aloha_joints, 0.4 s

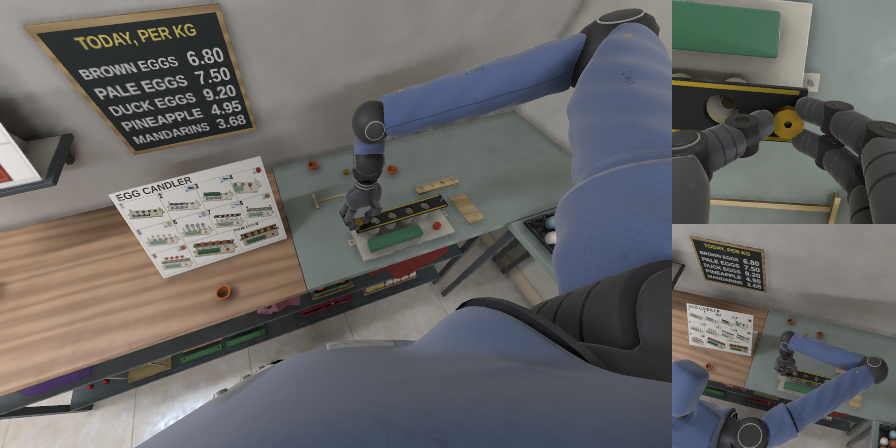R joints 92 46 -112 127 -73 -11 73, 562 -217 97, 0 0 -100, -11 99 0, 15, tips 0 -19 176, 15 19 177, -15 18 177. Torso joints 803. Base. Head -14 56. Camera 124 -25 786, 54 -13 -83, -25 -97 0
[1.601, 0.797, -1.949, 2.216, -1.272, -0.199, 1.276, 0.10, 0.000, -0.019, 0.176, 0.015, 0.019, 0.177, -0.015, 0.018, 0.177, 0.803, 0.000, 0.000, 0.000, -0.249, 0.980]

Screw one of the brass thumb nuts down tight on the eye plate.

[1.572, 0.803, -1.916, 2.221, -1.296, -0.216, 2.043, 0.00, 0.000, -0.015, 0.174, 0.015, 0.016, 0.176, -0.015, 0.016, 0.176, 0.805, 0.000, 0.000, 0.000, -0.248, 0.980]
